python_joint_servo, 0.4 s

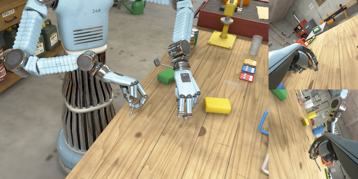R joints 44 39 -42 106 40 -47 -13, 575 18 100, 46 -11 -88, 42 90 11, 0, tips 15 83 125, 26 100 127, 6 97 126, -10 65 58, -21 63 51. L joints 86 58 -98 81 -125 23 -123, 699 160 109, 4 -2 -100, -96 29 -5, 5, tips 16 -78 126, 26 -98 128, 6 -100 127, -9 -64 58, -22 -63 51. Torso joints 427. Camera 1307 -370 806, -70 37 -61, 44 90 4
right.servo_j([0.771, 0.673, -0.740, 1.854, 0.703, -0.821, -0.225])
right.gripper.move(0.000)
right.move_thumb(0.015, 0.083, 0.125)
right.move_index(0.026, 0.100, 0.127)
right.move_middle(0.006, 0.097, 0.126)
right.move_ring(-0.010, 0.065, 0.058)
right.move_little(-0.021, 0.063, 0.051)
left.servo_j([1.506, 1.009, -1.713, 1.420, -2.185, 0.396, -2.145])
left.gripper.move(0.005)
left.move_thumb(0.016, -0.078, 0.126)
left.move_index(0.026, -0.098, 0.128)
left.move_middle(0.006, -0.100, 0.127)
left.move_ring(-0.009, -0.064, 0.058)
left.move_little(-0.022, -0.063, 0.051)
torso.move(0.427)

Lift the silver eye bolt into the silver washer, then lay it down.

right.servo_j([0.738, 0.706, -0.778, 1.864, 0.564, -0.621, -0.378])
right.move_thumb(0.017, 0.089, 0.123)
right.move_index(0.024, 0.092, 0.125)
right.move_middle(0.006, 0.096, 0.125)
right.move_little(-0.022, 0.062, 0.052)
left.servo_j([1.514, 1.088, -1.632, 1.554, -2.299, 0.436, -2.072])
left.gripper.move(0.000)
left.move_thumb(0.017, -0.083, 0.125)
left.move_index(0.025, -0.093, 0.126)
left.move_middle(0.007, -0.099, 0.127)
left.move_ring(-0.010, -0.063, 0.059)
left.move_little(-0.022, -0.063, 0.050)
